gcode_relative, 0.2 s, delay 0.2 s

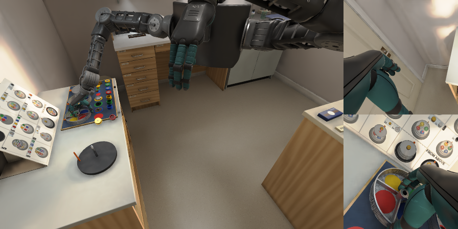R 413 -597 893, 1 -1 -100, 68 -73 1, 74, tips 15 1 125, 24 90 125, 6 91 125, -10 40 66. L 520 81 1339, 0 0 -100, -100 0 0, 96, tips 15 12 123, 21 -106 124, 4 -106 125, -13 -107 122. Base. Camera 872 220 1537, -66 -34 -67, -42 91 -4

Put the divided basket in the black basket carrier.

T1 G91 G1 X-0.2 Y0.6 Z10.8 A0.0 B0.0 C0.0 S55.1
T1 M100 (thumb) 0.0 8.8 -1.9
T1 M100 (index) -0.1 -4.7 0.0
T1 M100 (middle) -0.1 -5.5 -1.3
T1 M100 (ring) 0.0 0.1 -1.3
